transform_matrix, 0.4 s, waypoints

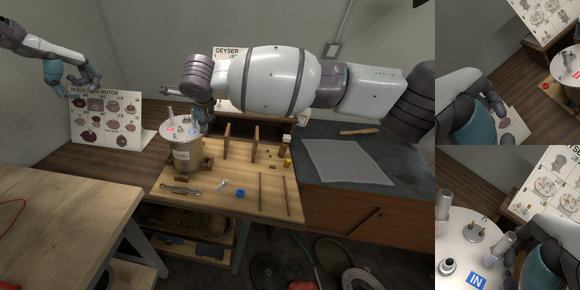R 737 161 226, 1 1 -100, 100 0 1, 7, tips 20 37 133, 32 71 134, 9 56 91. L 633 514 370, 0 1 -100, -98 20 0, 16, tips 24 -33 133, 26 -83 135, 8 -55 93. Base. Head 11 40. Camera 227 16 578, 76 14 -64, 19 -98 0
right matrix: 0.000 1.000 0.005 0.737 1.000 0.000 0.006 0.161 0.006 0.005 -1.000 0.226; gripper: 0.007; thumb: 0.020 0.037 0.133; index: 0.032 0.071 0.134; middle: 0.009 0.056 0.091
left matrix: -0.202 -0.979 0.002 0.633 -0.979 0.202 0.007 0.514 -0.007 0.000 -1.000 0.370; gripper: 0.016; thumb: 0.024 -0.033 0.133; index: 0.026 -0.083 0.135; middle: 0.008 -0.055 0.093
base: 0.000 0.000 0.000
head: 0.189 0.694

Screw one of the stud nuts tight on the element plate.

right matrix: 0.000 1.000 0.006 0.737 1.000 0.000 0.006 0.161 0.006 0.006 -1.000 0.226; gripper: 0.000; thumb: 0.017 0.046 0.132; index: 0.034 0.062 0.133
left gripper: 0.015; thumb: 0.024 -0.034 0.132; middle: 0.008 -0.054 0.093
